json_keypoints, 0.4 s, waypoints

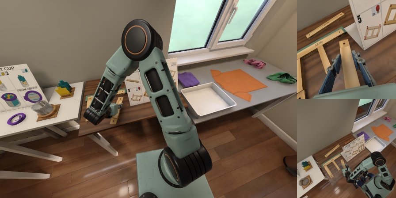R 447 275 66, 69 -16 -70, -21 -98 1, 39. Base. Camera -4 123 644, 63 -10 -77, -16 -99 0
{"arm": {"points": [364.0, 293.7, 150.1, 453.6, 303.7, 65.6, 441.1, 246.1, 66.1]}, "base": [0.0, 0.0, 0.000]}

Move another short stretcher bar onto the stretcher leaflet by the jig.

{"arm": {"points": [407.7, 242.9, 135.8, 492.2, 255.4, 51.0, 492.9, 235.3, 51.1]}, "base": [0.3, 0.1, -0.001]}
